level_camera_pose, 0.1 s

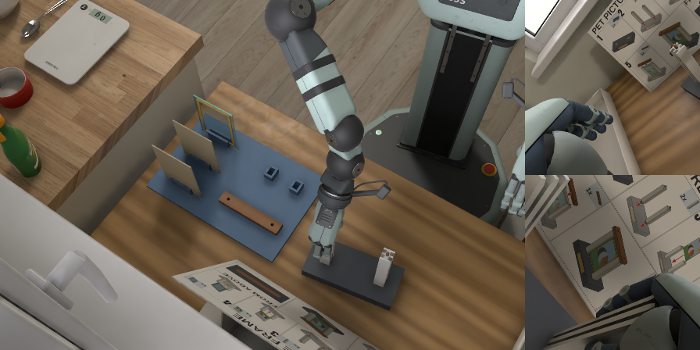R 42 1191 467, -3 100 -1, -43 -2 -90, 19, tips 12 22 104, 20 53 105, 5 53 105, -8 36 47. L 368 1008 499, 0 100 0, 42 0 91, 81, tips 13 10 103, 18 -89 104, 3 -89 105, -11 -90 102. Base. Camera 1311, -7 88 47, 100 8 0
R511798367497600499457498410019t500500500i500500500m500500500r500500500 L592752375500600500542500591081t500500500i500500500m500500500r500500500 B500500500

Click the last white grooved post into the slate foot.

R510802367498600500458499409004t503518495i499492497m500493498 L592752374500600500542500591081
